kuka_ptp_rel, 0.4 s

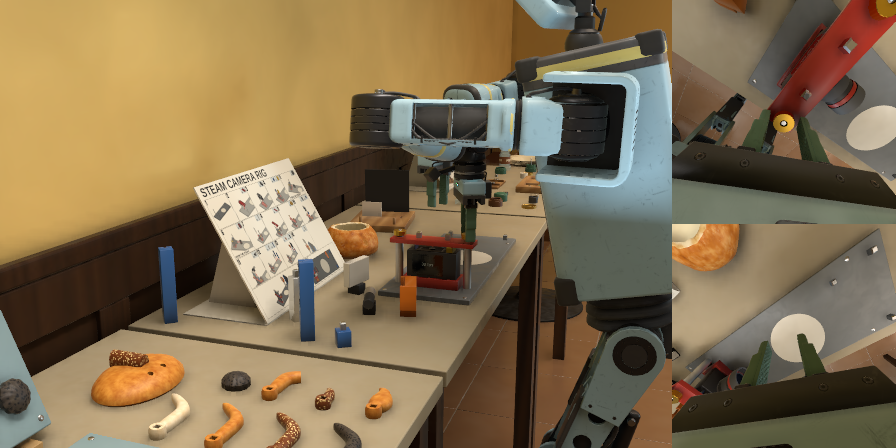R joints 109 56 -105 120 89 -80 85, 393 -249 1000, 1 1 -100, -35 -94 -1, 37. L joints 104 11 -101 125 85 -80 139, 255 -2 984, 0 -1 -100, 42 -91 1, 39. Torso joints 498. Base. Camera -127 1586 1376, 39 -89 -22, -92 -39 -2

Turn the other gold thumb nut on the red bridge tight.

L: PTP_REL {A1 0.25, A2 -0.15, A3 -0.29, A4 -0.01, A5 0.00, A6 0.24, A7 10.32}
L: GRIP(0.0)
